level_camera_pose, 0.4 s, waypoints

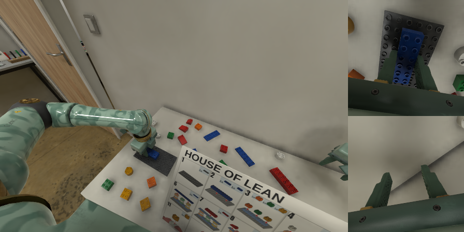R 601 451 162, 22 97 12, -50 0 87, 52. L -121 506 268, 1 100 -1, 48 0 88, 31. Base. Camera 1301, 0 71 70, 100 0 0
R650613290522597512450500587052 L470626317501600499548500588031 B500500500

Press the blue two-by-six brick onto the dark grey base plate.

R650613290521597512449501586052 L470628317501600501549499587000
